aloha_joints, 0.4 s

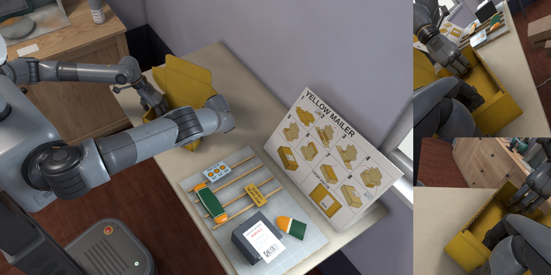R joints 86 33 -136 58 -2 50 59, 579 -105 877, 6 -12 -99, -35 93 -13, 3, tips 16 22 125, 23 42 114, 6 42 112, -12 39 103. L joints 30 45 -46 102 69 -57 -31, 528 95 892, 1 2 -100, -27 96 2, 37, tips 16 -19 124, 26 -73 125, 6 -73 124, -15 -72 121. Torso joints 756. Base. Camera 21 -731 2019, 41 42 -81, 71 -70 0
[0.519, 0.783, -0.801, 1.784, 1.208, -1.004, -0.539, 0.39, 0.016, -0.019, 0.124, 0.026, -0.073, 0.125, 0.006, -0.073, 0.124, -0.015, -0.072, 0.121, 1.498, 0.577, -2.365, 1.008, -0.044, 0.871, 1.028, 0.03, 0.016, 0.022, 0.125, 0.023, 0.042, 0.114, 0.006, 0.042, 0.112, -0.012, 0.039, 0.103, 0.756, 0.000, 0.000, 0.000]

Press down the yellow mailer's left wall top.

[0.507, 0.889, -0.705, 1.944, 1.285, -1.073, -0.473, 0.38, 0.016, -0.020, 0.123, 0.025, -0.073, 0.125, 0.006, -0.073, 0.124, -0.015, -0.073, 0.121, 1.474, 0.556, -2.369, 0.974, -0.039, 0.878, 1.020, 0.01, 0.018, 0.052, 0.118, 0.022, 0.031, 0.106, 0.006, 0.033, 0.105, -0.012, 0.038, 0.103, 0.756, 0.000, 0.000, 0.000]
